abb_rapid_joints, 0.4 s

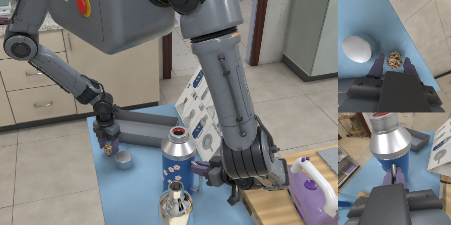R joints -4 28 -31 62 -66 15 -31, 202 -109 168, -8 90 -42, 100 9 0, 13. L joints -29 23 -19 78 -13 -41 -125, 117 294 39, 0 0 -100, -30 95 0, 54. Torso joints 781. Base. Camera -444 -719 1030, 53 61 -59, 75 -66 -1
T_ROB_R: MoveAbsJ [-3.6,27.8,-31.3,62.0,-65.9,15.1,-30.7], vmax, fine, tool0;
T_ROB_R: g_MoveTo 12.8;
T_ROB_L: MoveAbsJ [-29.3,23.4,-19.4,77.7,-12.6,-41.4,-125.3], vmax, fine, tool0;
T_ROB_L: g_MoveTo 53.6;
Set_torso [780.8];
Set_base [0.0,0.0,0.0];

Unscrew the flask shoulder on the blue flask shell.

T_ROB_R: MoveAbsJ [-3.5,27.8,-31.4,61.8,-66.0,15.2,-30.8], vmax, fine, tool0;
T_ROB_R: g_MoveTo 0.0;
T_ROB_L: MoveAbsJ [-33.2,27.2,-19.0,87.3,-15.1,-45.5,-125.3], vmax, fine, tool0;
Set_base [0.0,-0.1,0.0];
